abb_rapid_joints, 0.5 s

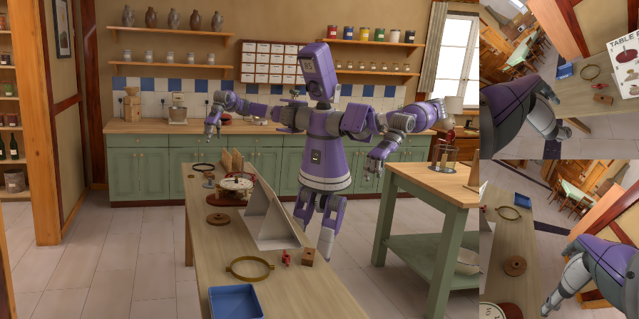R joints 106 97 -79 115 94 -69 4, 374 -401 373, 0 0 -100, 97 26 0, 72, tips 15 -12 123, 16 105 124, 6 44 78, -10 40 74. L joints 38 114 -28 116 111 -46 -2, 369 402 372, 0 0 -100, -97 26 0, 34, tips 15 -13 124, 15 -80 125, 7 -44 74, -10 -40 66. Torso joints 528. Base. Camera 1684 820 779, -75 -60 -27, -63 77 5
T_ROB_R: MoveAbsJ [105.9,96.8,-78.6,115.1,93.9,-68.6,4.3], vmax, fine, tool0;
T_ROB_R: g_MoveTo 72.0;
T_ROB_R: Set_thumb [15.1,-12.2,123.0];
T_ROB_R: Set_index [15.5,105.2,123.9];
T_ROB_R: Set_middle [5.8,44.5,77.9];
T_ROB_R: Set_ring [-10.2,39.6,73.8];
T_ROB_L: MoveAbsJ [37.7,113.6,-27.6,115.6,111.2,-45.9,-2.3], vmax, fine, tool0;
T_ROB_L: g_MoveTo 33.7;
T_ROB_L: Set_thumb [15.4,-13.3,124.4];
T_ROB_L: Set_index [15.1,-80.5,125.5];
T_ROB_L: Set_middle [6.5,-43.6,74.0];
T_ROB_L: Set_ring [-10.0,-40.0,66.2];
Set_torso [527.7];
Set_base [0.0,0.0,0.0];

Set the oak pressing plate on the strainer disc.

T_ROB_R: MoveAbsJ [104.4,95.0,-79.9,114.4,93.3,-65.9,5.7], vmax, fine, tool0;
T_ROB_R: g_MoveTo 53.9;
T_ROB_R: Set_thumb [15.2,-0.9,124.6];
T_ROB_R: Set_index [15.4,88.3,125.6];
T_ROB_R: Set_middle [6.5,44.0,73.8];
T_ROB_R: Set_ring [-10.1,40.4,66.2];
T_ROB_L: MoveAbsJ [37.6,113.5,-27.5,115.6,111.2,-45.9,-2.2], vmax, fine, tool0;
T_ROB_L: g_MoveTo 33.3;
T_ROB_L: Set_thumb [15.4,-13.4,124.4];
T_ROB_L: Set_index [15.1,-80.6,125.5];
T_ROB_L: Set_middle [6.5,-44.0,73.6];
T_ROB_L: Set_ring [-10.0,-40.2,65.4];
Set_base [-0.1,-0.1,0.0];
